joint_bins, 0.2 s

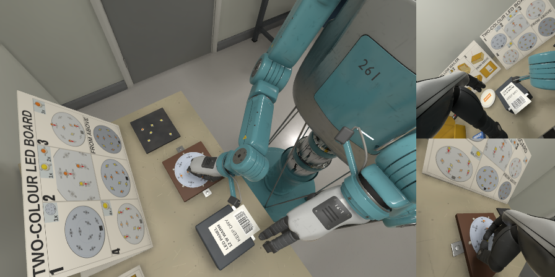R joints 24 0 -43 80 -23 -98 92, 455 -116 827, 0 0 -100, 58 -81 0, 0, tips 17 37 106, 19 55 108, 7 44 65. L joints 20 -4 -28 133 -14 -115 19, 397 100 1046, 0 0 -100, -100 0 0, 96, tips 15 12 123, 21 -106 124, 4 -106 125. Torso joints 400. Base. Camera 570 44 1484, -27 -36 -89, -85 53 4

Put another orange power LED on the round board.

129 123 131 119 125 128 136 0 128 128 128 128 128 128 128 128 128 128 128 128 128 128 128 128 255 128 128 128 128 128 128 128 128 128 128 128 128 128
